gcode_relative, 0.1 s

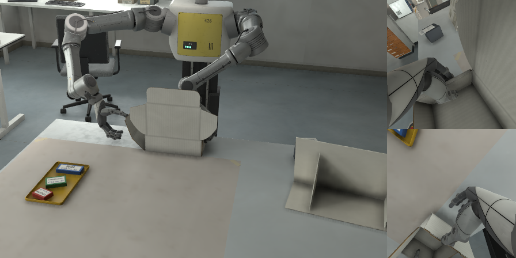R 594 -300 86, 12 95 -30, 6 -31 -95, 84, tips 10 1 133, 25 91 136, 8 111 133, -11 91 132. L 603 49 57, 23 -16 -96, -13 -98 13, 19, tips 16 -38 134, 25 -72 136, 7 -72 135, -12 -72 132. Base. Camera 2405 122 975, -90 -5 -44, -8 100 3

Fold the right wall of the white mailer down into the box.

T1 G91 G1 X1.6 Y10.4 Z4.5 A0.4 B-0.2 C0.0 S64.7
T1 M100 (thumb) 0.6 2.4 0.0
T1 M100 (middle) -0.6 -1.9 -0.4
T2 G91 G1 X-0.3 Y0.1 Z0.2 A0.0 B0.0 C0.0 S13.8
T2 M100 (middle) 0.0 -1.1 0.6
